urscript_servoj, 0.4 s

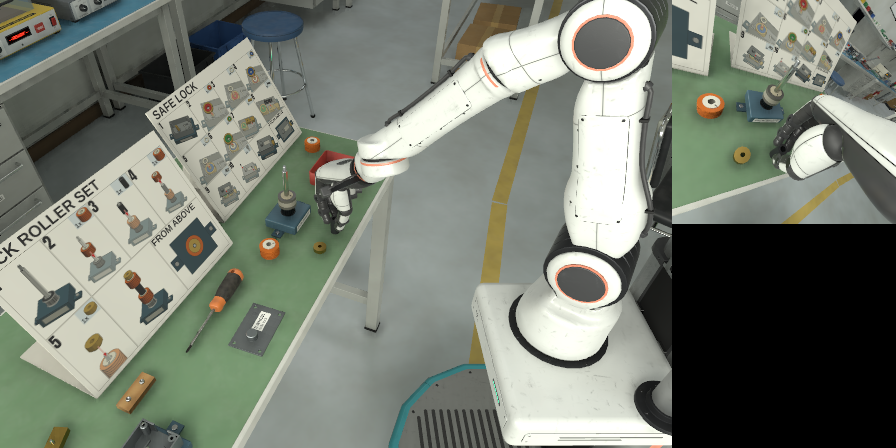R joints 34 9 132 -77 18 89, 461 -318 860, 1 0 -100, 50 -87 0, 12, tips 21 49 176, 34 82 178, 9 82 177, -15 60 80, -31 59 72. Torso joints 482. Camera 463 539 1654, 0 -73 -69, -100 0 0
servoj([0.5989, 0.1492, 2.3118, -1.3493, 0.3113, 1.5520])
rq_move(232)
set_thumb([0.021, 0.049, 0.176])
set_index([0.034, 0.082, 0.178])
set_middle([0.009, 0.082, 0.177])
set_ring([-0.015, 0.060, 0.080])
set_little([-0.031, 0.059, 0.072])
set_torso([0.482])

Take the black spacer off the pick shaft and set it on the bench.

servoj([0.5916, 0.1506, 2.3115, -1.3766, 0.3267, 1.5802])
rq_move(222)
set_thumb([0.021, 0.046, 0.177])
set_index([0.034, 0.084, 0.178])
set_middle([0.009, 0.085, 0.178])
set_ring([-0.015, 0.061, 0.079])
set_little([-0.030, 0.059, 0.072])
